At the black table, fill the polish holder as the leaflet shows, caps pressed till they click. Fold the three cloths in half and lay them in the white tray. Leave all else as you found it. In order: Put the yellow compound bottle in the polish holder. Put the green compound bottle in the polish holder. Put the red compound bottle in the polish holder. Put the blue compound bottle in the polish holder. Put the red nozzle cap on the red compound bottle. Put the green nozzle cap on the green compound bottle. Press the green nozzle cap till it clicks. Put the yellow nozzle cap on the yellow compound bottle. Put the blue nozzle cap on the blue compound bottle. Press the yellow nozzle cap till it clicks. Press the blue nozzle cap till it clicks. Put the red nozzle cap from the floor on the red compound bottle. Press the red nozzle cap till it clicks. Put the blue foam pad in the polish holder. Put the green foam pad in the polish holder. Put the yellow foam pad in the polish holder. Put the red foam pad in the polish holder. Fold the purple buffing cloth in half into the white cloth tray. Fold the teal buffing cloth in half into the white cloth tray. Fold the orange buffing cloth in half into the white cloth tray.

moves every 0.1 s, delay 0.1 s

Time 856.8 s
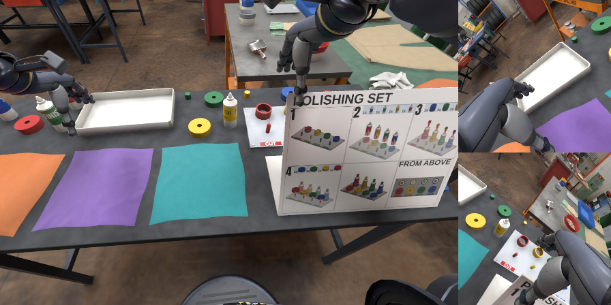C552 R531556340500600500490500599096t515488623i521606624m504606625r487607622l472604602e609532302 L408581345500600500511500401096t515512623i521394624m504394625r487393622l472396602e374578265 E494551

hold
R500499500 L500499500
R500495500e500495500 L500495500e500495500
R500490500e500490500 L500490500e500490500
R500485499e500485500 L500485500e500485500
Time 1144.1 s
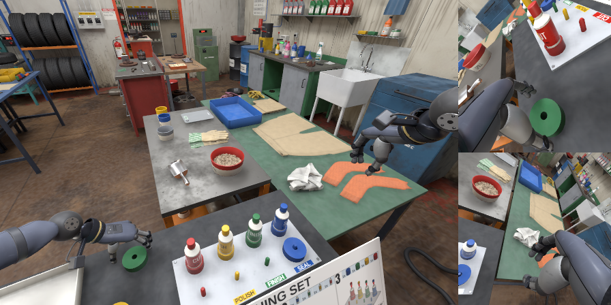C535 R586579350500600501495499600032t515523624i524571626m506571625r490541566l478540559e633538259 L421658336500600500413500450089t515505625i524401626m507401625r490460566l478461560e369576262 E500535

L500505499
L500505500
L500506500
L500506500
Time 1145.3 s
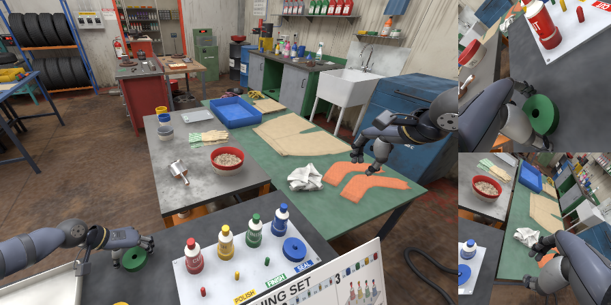C535 R586579350500600501495499600032t515523624i524571626m506571625r490541566l478540559e633538259 L422666335499600500414499449089t515505625i524401626m507401625r490460566l478461560e371579263 E500535

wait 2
L499500500
hold
L500500500t500498500i500501500m500503501
Lt500490500i500510500m500512501
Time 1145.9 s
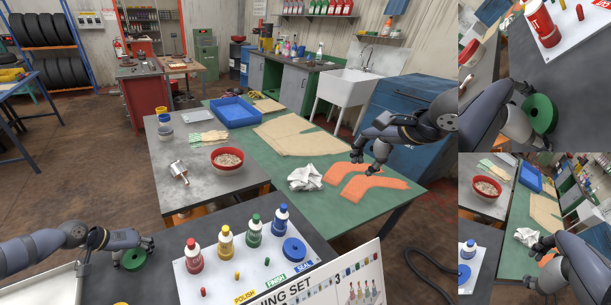C535 R586579350500600501495499600032t515523624i524571626m506571625r490541566l478540559e633538259 L421667335500600500414499449089t515505625i524401626m507401625r490460566l478461560e371579264 E500535

Lt500489500i500511500m500512500
Lt500490499i500510499m500505499
L500500500t500502500i500503500
Lt500498500i500499500m500502500
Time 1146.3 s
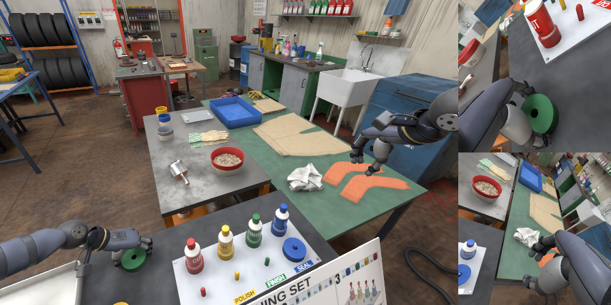C535 R586579350500600501495499600032t515523624i524571626m506571625r490541566l478540559e633538259 L421667335499600500414499449070t515497624i524411626m506411625r490460566l478461560e371579264 E500535

Lt500493501i500501501m500505500r500499498l501499498
Lt500491500i500502500r500500497
Lt500492500i500504500m500505500r500500497l501499497
Lr500500497
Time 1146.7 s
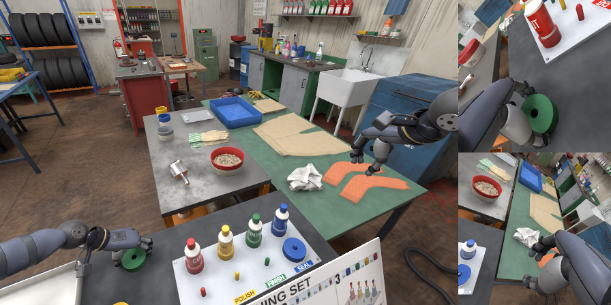C535 R586579350500600501495499600032t515523624i524571626m506571625r490541566l478540559e633538259 L421667335499600500414499449069t515496625i524411626m506412625r490460564l479460558e371579264 E500535

Lt500492500i500504500m500507499r500500497l500500498
Lr500500497l500500498
Lt500492500i500504500r500500497l500500498
hold
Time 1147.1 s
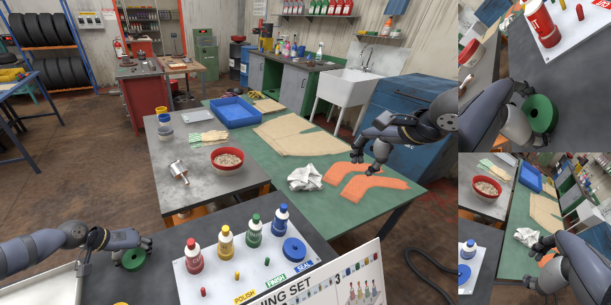C535 R586579350500600501495499600032t515523624i524571626m506571625r490541566l478540559e633538259 L421667335499600500414499449067t515495625i524412626m507414625r490460560l479460555e371579264 E500535

Lr500499497l500499498
hold
Lt500491500i500504500m500506500l500499498
hold
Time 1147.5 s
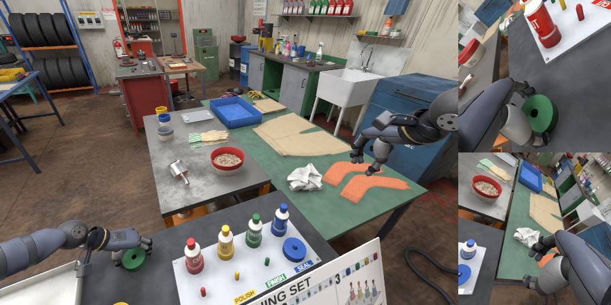C535 R586579350500600501495499600032t515523624i524571626m506571625r490541566l478540559e633538259 L421667335499600500414499449065t515494625i524413626m507415625r490459557l478459553e371579264 E500535

Lr499499499l500499499
hold
hold
L500493500
L500486500t500493500r500499500
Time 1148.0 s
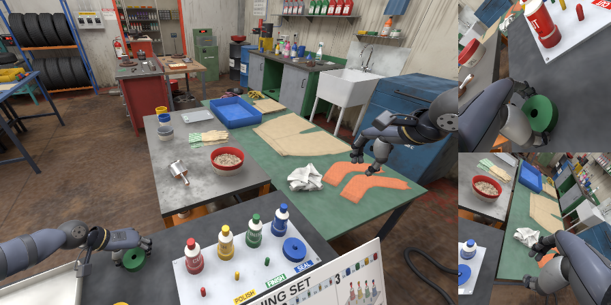C535 R586579350500600501495499600032t515523624i524571626m506571625r490541566l478540559e633538259 L421667335499600500414499449062t515493625i524415626m507416625r490458556l478458551e371579264 E500535

L500478500t500495500i500501500m500503500r500499501
L501471499t500496500l501501501
L503466498500501499500t500497500m500502500r500500502l501501502
L506464497t500498500i499500500r500501503l501501503
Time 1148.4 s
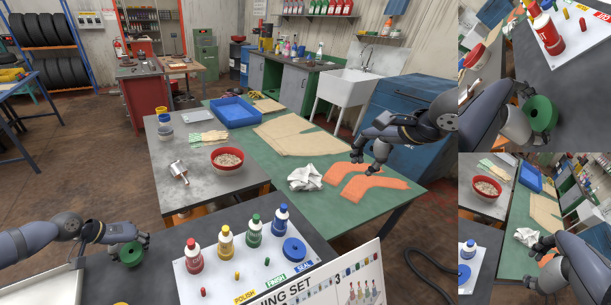C535 R586579350500600501495499600032t515523624i524571626m506571625r490541566l478540559e633538259 L422656335500600500414500449062t515493625i524415626m507416625r490457557l478459552e369575262 E500535

L512465496500501500500r500501503
L517466494500501500500t500498500r500501503l500501502
L520468492500501500500
L522470491500502500500t500496500i501501500m500503499
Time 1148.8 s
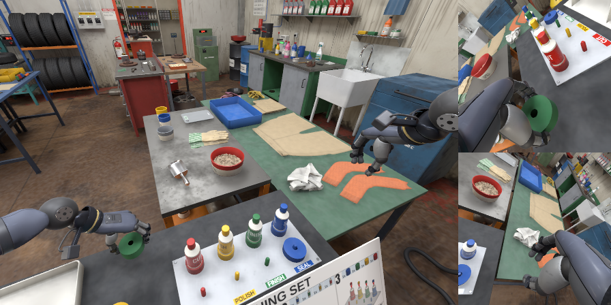C535 R586579350500600501495499600032t515523624i524571626m506571625r490541566l478540559e633538259 L427641333500600500413500451063t515493625i523414625m507416625r490459561l478460555e367570259 E500535

L524471491i501502500
L524471492499502500500e500490505
L526473492i500501500r500500499e501492507
L528476493500502500500
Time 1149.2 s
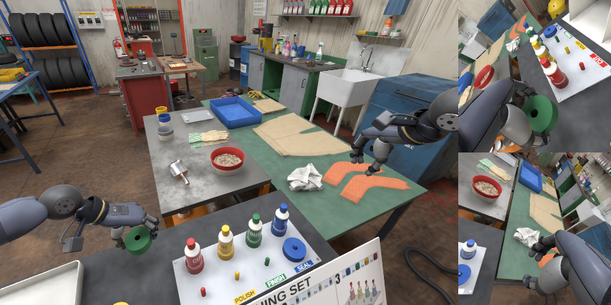C535 R586579350500600501495499600032t515523624i524571626m506571625r490541566l478540559e633538259 L438628329500600500412500453062t515493624i524415625m507416625r490459561l478460555e366566259 E500535

L532481495500502499500t500497500r500500501
L535487497500502499500l501500501
L537493499500502500500t500498500
L538498500500503500500i499500500m499502500
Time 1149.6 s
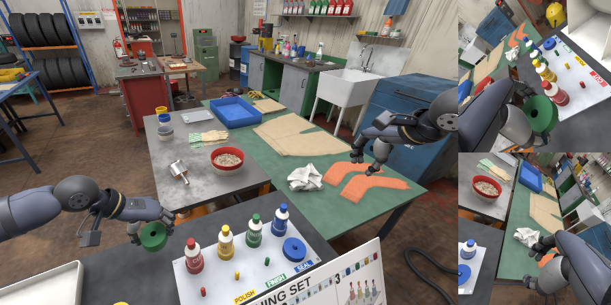C535 R586579350500600501495499600032t515523624i524571626m506571625r490541566l478540559e633538259 L452621328500600500410500456062t515493624i524415625m507416625r490459562l479460556e369566266 E500535

L539500501r500500501l500500501
L539500501500502500500e519503530
L539499501500502500500t500497500i500501500m500502500
L538499501500503500500t500496500
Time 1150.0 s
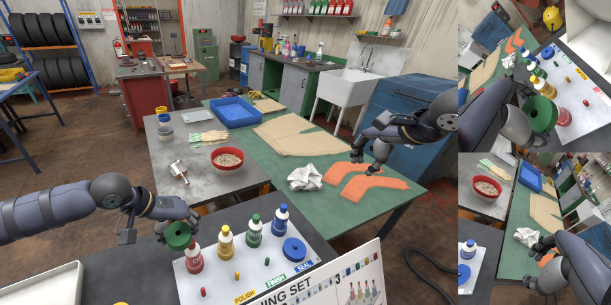C535 R586579350500600501495499600032t515523624i524571626m506571625r490541566l478540559e633538259 L469621328500600500409500459063t515493624i523415625m506416625r490459563l478460557e376569278 E500535

L538500501r500500499l501500499
L538500502500502499500
L538500501500502499500
L538500501501503500500t499497500
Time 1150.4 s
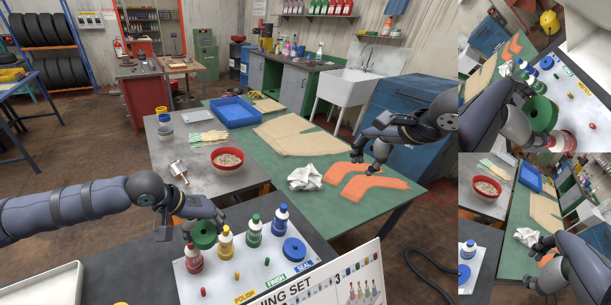C535 R586579350500600501495499600032t515523624i524571626m506571625r490541566l478540559e633538259 L485621329500600500407500462063t515493624i523415625m506416625r490459562l479460556e387571290 E500535

L538500501t499498500
L539500501500502500500r500500501l500500501e531501522
L539500501500502500500t500498500
L538500501500502500500
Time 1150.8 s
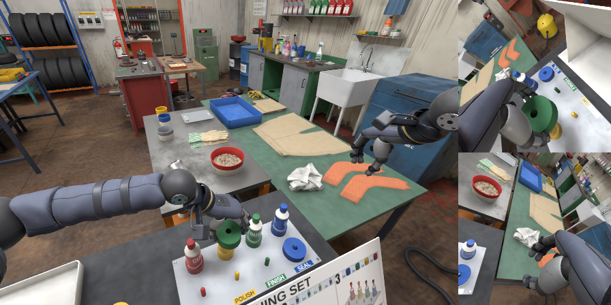C535 R586579350500600501495499600032t515523624i524571626m506571625r490541566l478540559e633538259 L502621329500600500406500465063t515493624i523415625m506416625r490459562l479460557e400573300 E500535

L538502501500502499500
L537505502501502499500
L535512502501502500500
L532519502
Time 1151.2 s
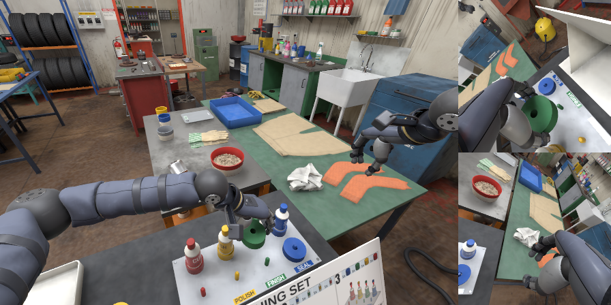C535 R586579350500600501495499600032t515523624i524571626m506571625r490541566l478540559e633538259 L518623330500600500405500468063t515494624i523415625m506416625r490459563l479460557e415575308 E500535

L526526503e526512504
L520530503e521514501
L514534502e515517498
L508536501
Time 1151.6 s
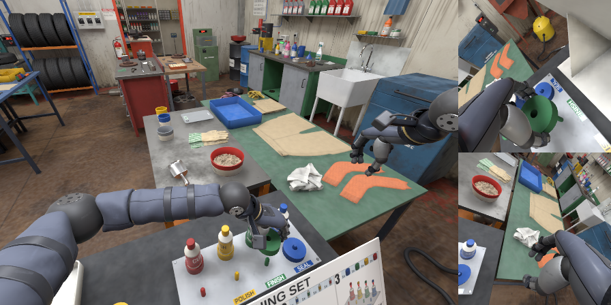C535 R585579350500600501495499600032t515523624i524571626m506571625r490541566l478540559e633538259 L529635331500600500405500469063t515494624i523415625m506416625r490459563l479460557e427580310 E500535

L503535500
L501531500
L500524500
L500517500
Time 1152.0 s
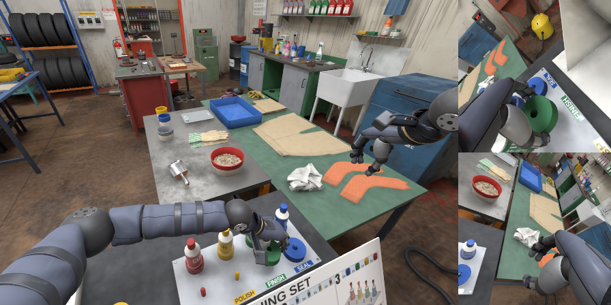C535 R586579350500600501495499600032t515523624i524571626m506571625r490541566l478540559e633538259 L531649331500600500405500469063t515494624i523415625m506416625r490459563l479460557e430588308 E500535

L500509500
L500502500
Lt501497500
hold
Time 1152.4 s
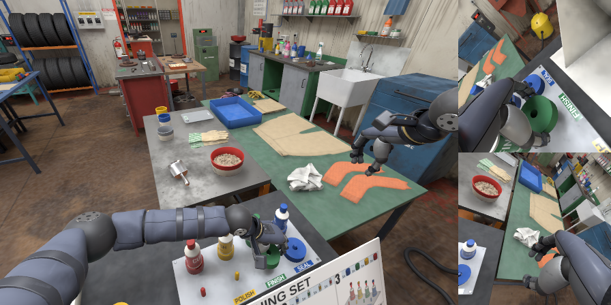C535 R586579350500600501495499600032t515523624i524571626m506571625r490541566l478540559e633538259 L531652331500600500405500469063t515494624i523415625m506416625r490459563l479460557e431590307 E500535

hold
L500501500t500497500
L501503501
L501505500i501500500
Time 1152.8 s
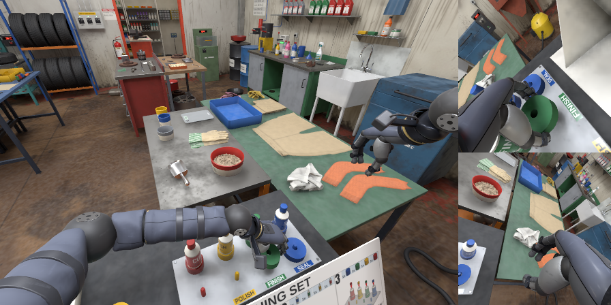C535 R586579350500600501495499600032t515523624i524571626m506571625r490541566l478540559e633538259 L531653332500600500405500469063t516494624i523415625m506416625r490459563l479460557e431591307 E500535

L501505500t499498500
L500503500r500500501
Lm500501500l500500501
hold
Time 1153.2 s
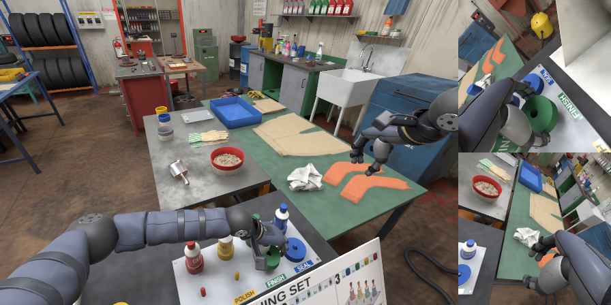C535 R586579350500600501495499600032t515523624i524571626m506571625r490541566l478540559e633538259 L531654332500600500405500469063t515494624i524415625m506416625r490459563l479460557e432592306 E500535

hold
L500501500
L500502500m500502500
L500503500t500497500
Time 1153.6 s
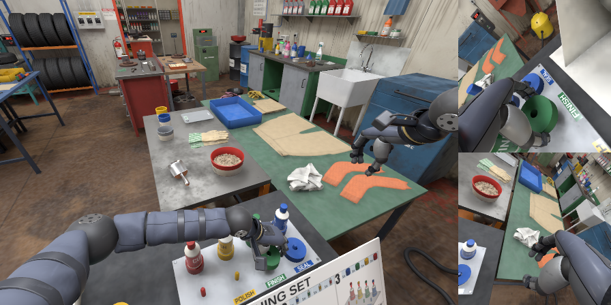C535 R586579350500600501495499600032t515523624i524571626m506571625r490541566l478540559e633538259 L531655332500600500405500469063t515494624i524414625m506416625r490459564l478460558e432592306 E500535

L500504500
L500504500
L500504500
L500504500t500498500
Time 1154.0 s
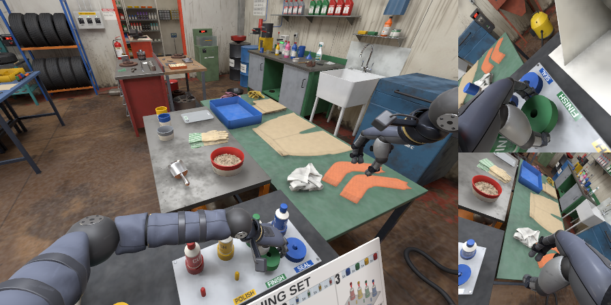C535 R586579350500600501495499600032t515523624i524571626m506571625r490541566l478540559e633538259 L531656332500600500405500469063t515494624i524414625m506416625r490459564l478460558e432592306 E500535

L500504499
hold
hold
L500500500
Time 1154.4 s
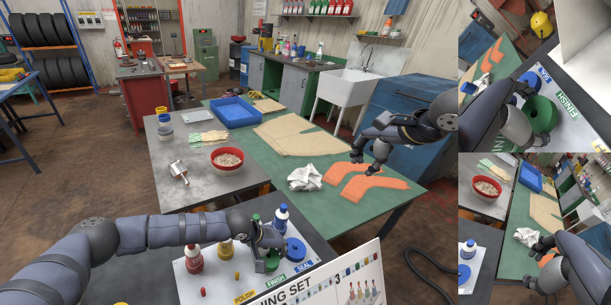C535 R586579350500600501495499600032t515523624i524571626m506571625r490541566l478540559e633538259 L531658332500600500405500469064t515494624i524414625m506416625r490459564l478460558e432593306 E500535

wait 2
L499501500
L499503500
L500505500
L500505500
L500505500
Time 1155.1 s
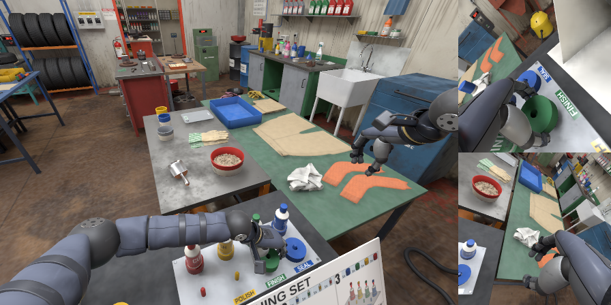C535 R586579350500600501495499600032t515523624i524571626m506571625r490541566l478540559e633538259 L531659332500600500405500469064t515494624i524414625m506416625r490459564l478460558e432594305 E500535

L500505500
L500505499
L500505500
L500505500
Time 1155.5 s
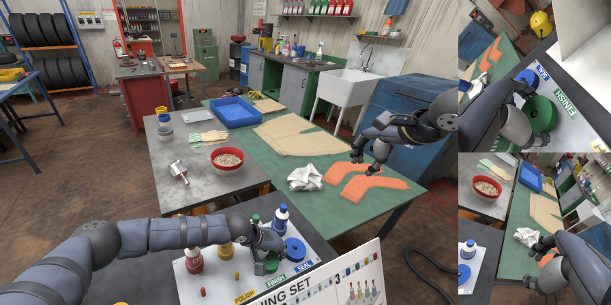C535 R586579350500600501495499600032t515523624i524571626m506571625r490541566l478540559e633538259 L531661332500600500405500469064t515494624i524414625m506416625r490459564l478460558e433595305 E500535

L500504500
L500504500
L500505500
L500504499
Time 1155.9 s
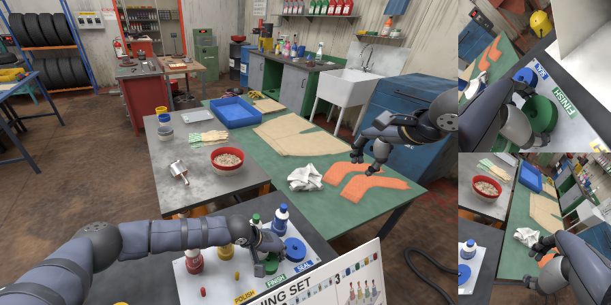C535 R586579350500600501495499600032t515523624i524571626m506571625r490541566l478540559e633538259 L531663332500600500405500469064t515494624i524414625m506416625r490459564l478460558e433596304 E500535

hold
hold
hold
Lt500499500m500501500
Lt500501500m500501500
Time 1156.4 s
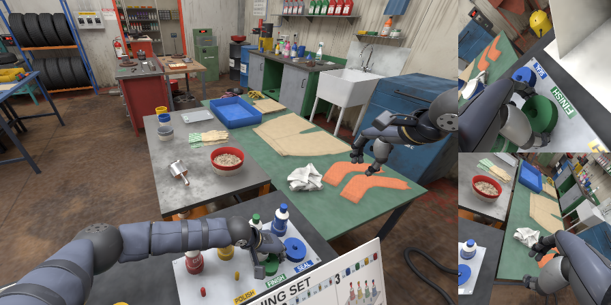C535 R586579350500600501495499600032t515523624i524571626m506571625r490541566l478540559e633538259 L531664331500600500405500469064t515494624i524414625m506416626r490459564l478460558e433597304 E500535

Lt500502500i500498500m500498500
Lt500503500i500497500m500497500
Lt500504500i500495500m500495500
Lt500507500i500492500m500491500
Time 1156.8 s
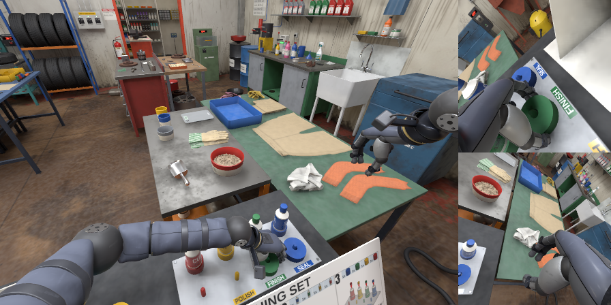C535 R586579350500600501495499600032t515523624i524571626m506571625r490541566l478540559e633538259 L531664332500600500405500469069t515497624i524412625m506413626r490459564l478460558e433596304 E500535

Lt500508500i500491500m500489500r500501501l500500501
Lt500505500
Lr500500502
Lr500500501
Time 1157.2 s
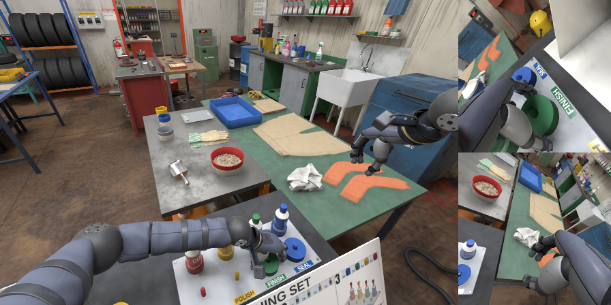C535 R586579350500600501495499600032t515523624i524571626m506571625r490541566l478540559e633538259 L531664332500600500405500469087t515505624i524403626m506402626r490460565l478460559e433596304 E500535

Lr500500501l501501501
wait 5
L500493500t500501500i499498500m500499500
L499484500e497490505
L498474500e494485507
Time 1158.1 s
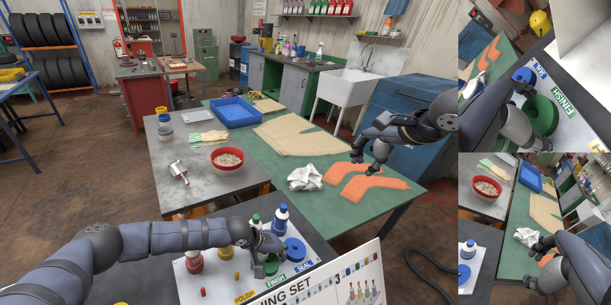C535 R586579350500600501495499600032t515523624i524571626m506571625r490541566l478540559e633538259 L531663331500600500405500469088t515505624i524402626m506402626r490460566l479461560e433596304 E500535

L497468499499500500500e492483507
L494462496e488482506
L489460494e483481505
L483461491e477481503
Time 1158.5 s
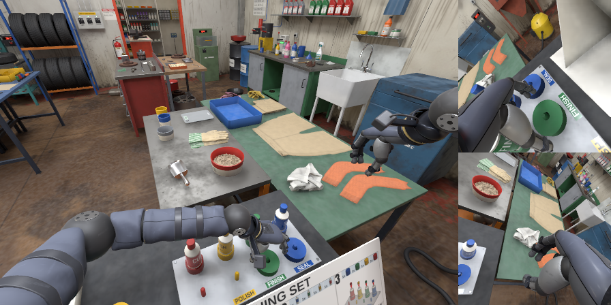C535 R586579350500600501495499600032t515523624i524571626m506571625r490541566l478540559e633538259 L530650331500600500405500469090t515506624i523400625m506401626r490460566l479461560e429589307 E500535

L476466488e473482500
L470475486500499500500e467486495
L464485484
L461493483499499500500
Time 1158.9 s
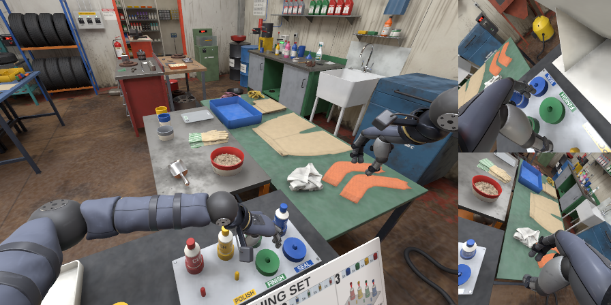C535 R586579350500600501495499600032t515523624i524571626m506571625r490541566l478540559e633538259 L520635326500600500405500468090t515506624i523400625m506401626r490460566l479461560e418581307 E500535

L459498483499499500500
L459500483
L460500483500499500500
L460500483
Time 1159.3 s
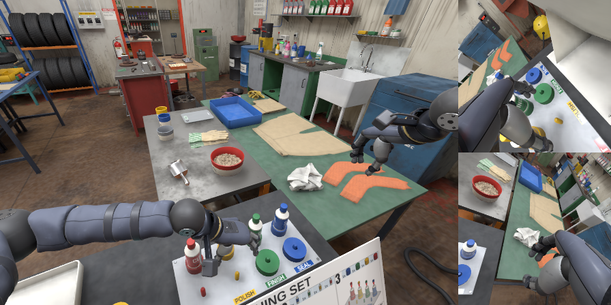C535 R586579350500600501495499600032t515523624i524571626m506571625r490541566l478540559e633538259 L503633319501600500406501467090t515506624i523400626m506401626r490460566l479461560e400580299 E500535

L459500483499499501500
L459500483499498501500e465488470
L460501483e466487467
L460501483500499500500e468488463
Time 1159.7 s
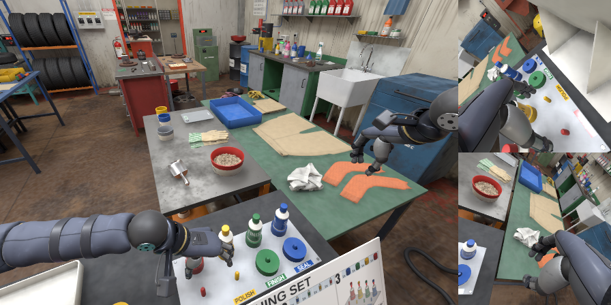C535 R586579350500600501495499600032t515523624i524571626m506571625r490541566l478540559e633538259 L485633311500600500407500464090t515506624i523400626m506401626r490460566l479461560e384577286 E500535

L459500483499499500500e470487460
L459501484499499500500e472485458
L459503485500498500500e477484457
L459506487500498501500
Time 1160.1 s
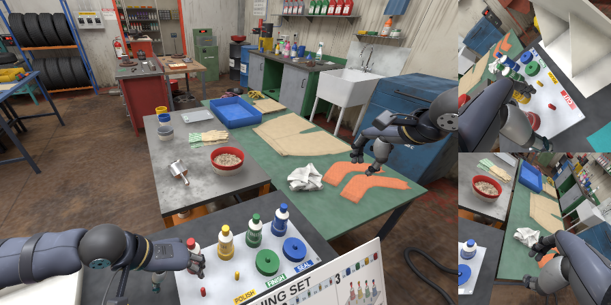C535 R586579350500600501495499600032t515523624i524571626m506571625r490541566l478540559e633538259 L467634304501600500407500463090t515506624i523400626m506401626r490460566l479461560e371571269 E500535

L458508489499498501500
L458510491499497500500
L458511492500497500500
L458512492500497500500
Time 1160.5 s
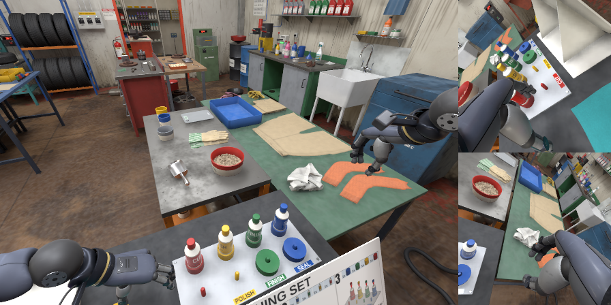C535 R586579350500600501495499600032t515523624i524571626m506571625r490541566l478540559e633538259 L449637299500600499409500459090t515506624i523400626m506401626r490460566l479461560e363564250 E500535

L459512493500497500500
L461516493500498500500
L465521494500498501500
L477528496
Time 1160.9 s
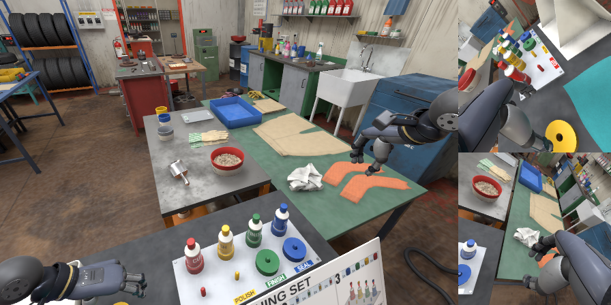C535 R586579350500600501495499600032t515523624i524571626m506571625r490541566l478540559e633538259 L432643296501600500410501456090t515506624i523400626m506401626r490460566l479461560e361559235 E500535

L489531497
L496527499500500500500
L499520500
L500510500
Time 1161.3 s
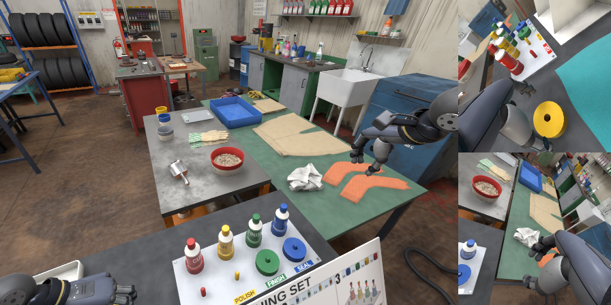C535 R586579350500600501495499600032t515523624i524571626m506571625r490541566l478540559e633538259 L425655294500600499411500454090t515506624i523400626m506401626r490460566l479461560e362560236 E500535

hold
hold
hold
hold
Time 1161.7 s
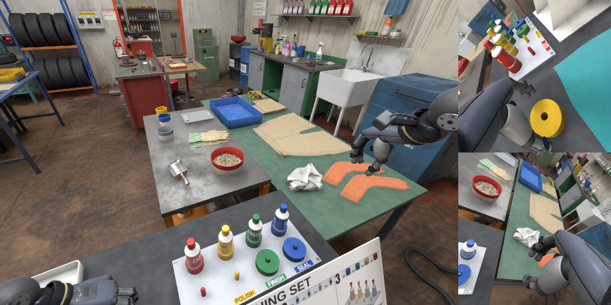C535 R586579350500600501495499600032t515523624i524571626m506571625r490541566l478540559e633538259 L425657295500600500411500454090t515506624i523400626m506401626r490460566l479461560e362561238 E500535

hold
L500502500
L500505500
L500506500
L500506500
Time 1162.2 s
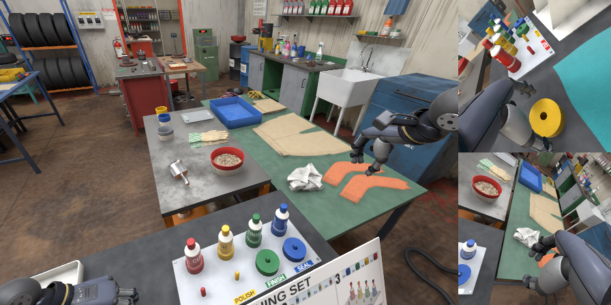C535 R586579350500600501495499600032t515523624i524571626m506571625r490541566l478540559e633538259 L425659295500600499411500454090t515506624i523400626m506401626r490460566l479461560e362562238 E500535

L500505500
L500505500
L500506500
L500506500
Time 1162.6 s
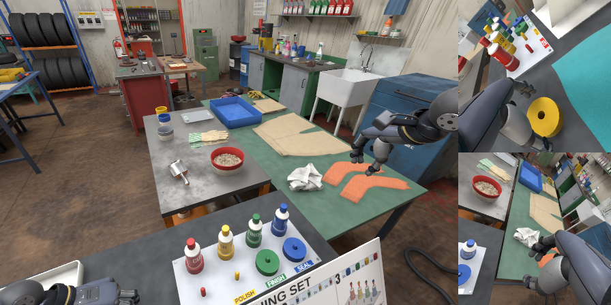C535 R586579350500600501495499600032t515523624i524571626m506571625r490541566l478540559e633538259 L425661295500600499411500454090t515506624i523400626m506401626r490460566l479461560e362563240 E500535

L500505500
L500505500
L500506499
L500506499
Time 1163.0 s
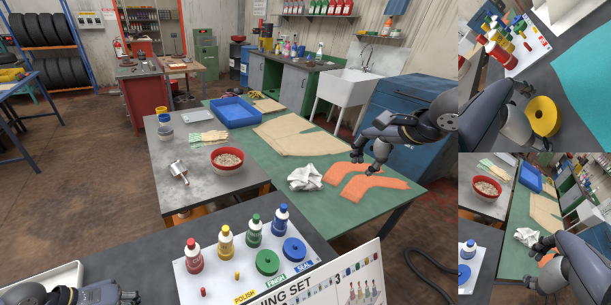C535 R586579350500600501495499600032t515523624i524571626m506571625r490541566l478540559e633538259 L425663295500600499411500454090t515506624i523400626m506401626r490460566l479461560e362564241 E500535

L500506500
L500506500
L500505500
L500504500
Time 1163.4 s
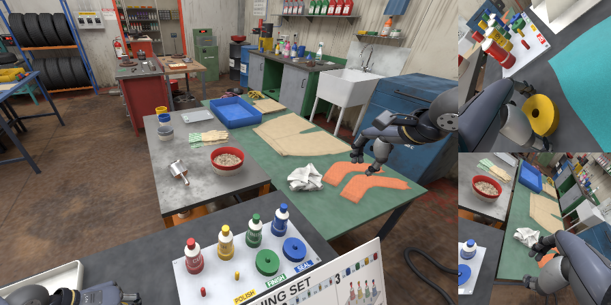C535 R586579350500600501495499600032t515523624i524571626m506571625r490541566l478540559e633538259 L425666294500600499411500454090t515506624i523400626m506401626r490460566l479461560e362565242 E500535

hold
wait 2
Lt500492500i500506500m500506500
Lt500487500i500512500m500511500
Lt500488500i500511500m500511500
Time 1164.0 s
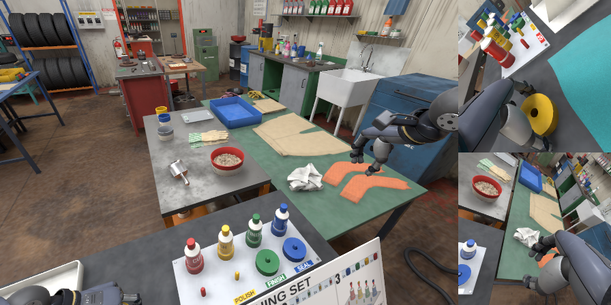C535 R586579350500600501495499600032t515523624i524571626m506571625r490541566l478540559e633538259 L425667294500600500411500454086t515504624i523402626m506402626r490460566l479461560e362566243 E500535

Lt500498500i501500500m500501500
Lt500494500i500501500m500502499r500500498l500499498
Lt500491500i500502500m500503499r500500497l501500497
Lr500500497l501500497
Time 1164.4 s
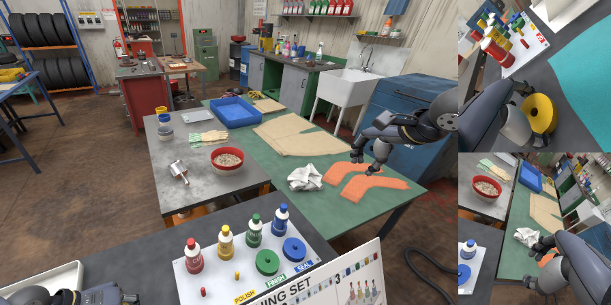C535 R586579350500600501495499600032t515523624i524571626m506571625r490541566l478540560e633538259 L425667294500600500411500454071t515495624i524409626m506409625r490460566l479461559e362566243 E500535

Lt501491500i500505500m500506500r500500497l501500497
Lr500500497
Li500505500m500506500r500500497l500500498
Lt500491500r500500497l500500498
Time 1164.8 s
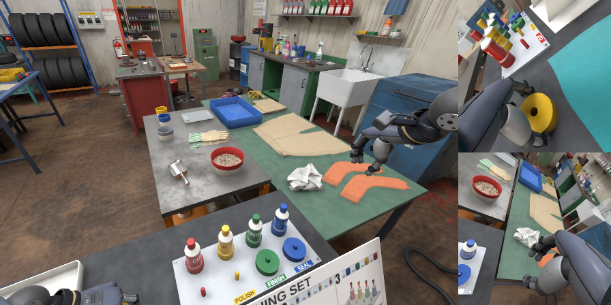C535 R586579350500600501495499600032t515523624i524571626m506571625r490541566l478540559e633538259 L425667294500600500411500454067t515493624i524411625m506411625r490460562l479461555e362566243 E500535

hold
Lr500499497l500499498
hold
hold
